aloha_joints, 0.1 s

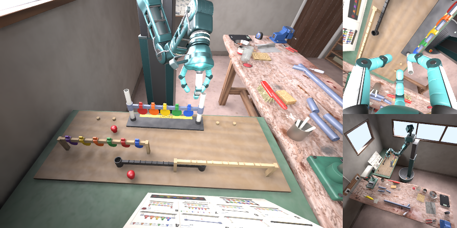R joints -47 30 113 -23 -103 -159, 427 307 277, 7 3 -100, -97 -22 -8, 41, tips 0 -29 152, 25 15 153, -25 14 153. Torso joints 737. Base. Camera 890 327 612, -69 -16 -71, -23 97 1
[-0.825, 0.522, 1.977, -0.405, -1.795, -2.773, 0.28, 0.000, -0.029, 0.152, 0.025, 0.015, 0.153, -0.025, 0.014, 0.153, 0.737, 0.000, 0.000, 0.000]

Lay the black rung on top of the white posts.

[-0.710, 0.515, 1.855, -0.367, -1.635, -2.766, 0.28, 0.000, -0.029, 0.152, 0.025, 0.014, 0.153, -0.025, 0.014, 0.152, 0.737, 0.000, 0.000, 0.000]
